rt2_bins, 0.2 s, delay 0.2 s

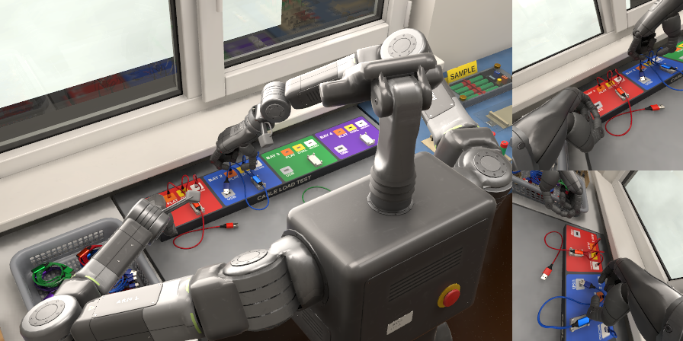R 567 -37 90, 0 -7 -100, 57 82 -6, 15, tips 17 26 106, 17 68 108, 7 43 74, -10 41 66, -22 39 60. L 497 169 67, 6 -35 -94, -99 12 -10, 0, tips 17 -40 106, 19 -52 107, 6 -44 68, -10 -42 61, -22 -41 55. Base. Camera -482 551 1160, 64 -39 -67, -52 -85 0

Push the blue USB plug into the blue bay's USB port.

0 130 130 112 128 128 128 216 128 128 128 128 128 128 128 128 128 128 128 128 128 128 128 128 128 128 128 128 128 255 128 128 128 128 128 128 128 128 128 128 128 128 128 128 128 128 128 128
